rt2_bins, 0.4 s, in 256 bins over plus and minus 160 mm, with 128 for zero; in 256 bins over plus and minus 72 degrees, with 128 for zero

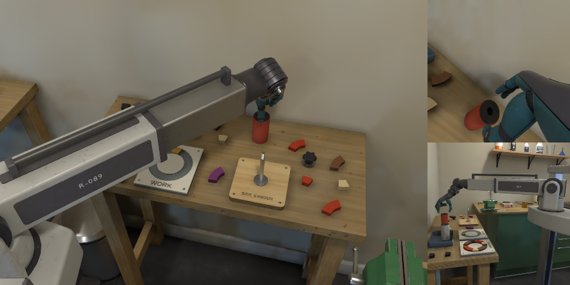R 562 -547 118, 0 0 -100, 98 -19 0, 64, tips 15 8 122, 24 87 123, 6 87 123, -9 31 78, -18 32 70. Base. Camera -318 -426 883, 70 2 -71, 0 -100 -2

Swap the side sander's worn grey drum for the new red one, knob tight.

0 129 128 102 128 128 128 98 128 132 128 128 125 128 128 125 128 128 128 128 128 128 128 128 128 128
